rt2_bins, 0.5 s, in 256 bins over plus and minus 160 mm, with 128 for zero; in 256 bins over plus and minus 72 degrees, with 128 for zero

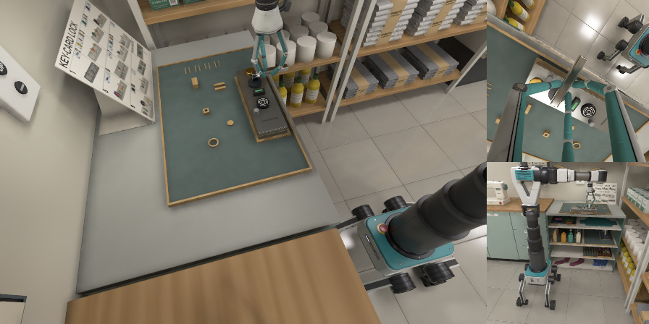R 473 -519 954, -2 0 -100, -1 100 0, 21, tips 0 -21 199, 13 8 199, -13 8 199. Base. Camera 673 123 1466, -7 -53 -84, -97 24 -7

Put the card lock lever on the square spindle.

0 128 128 128 128 128 128 214 128 121 129 131 132 129 124 133 129 128 128 128
